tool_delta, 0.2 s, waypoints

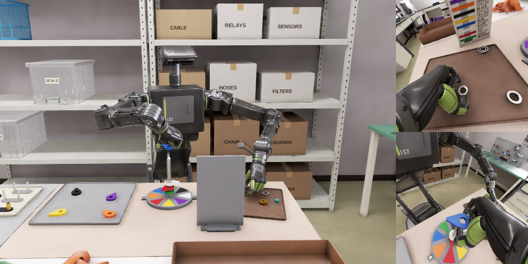R -123 417 1259, -19 93 33, 85 -1 52, 23, tips 17 20 107, 17 72 107, 6 44 64, -10 43 57, -22 41 52. L 208 625 1281, -38 92 -2, -5 1 100, 21, tips 16 -22 107, 17 -72 108, 6 -43 74, -10 -40 66, -22 -39 59. Base. Camera 642, 0 26 96, 100 0 0

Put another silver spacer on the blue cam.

R500499501500500500485t501503499i500495498m500500500r500500500l500500500 L501500501500500500501t500501500i501500500m500500499r500499500l500500499 B500500500
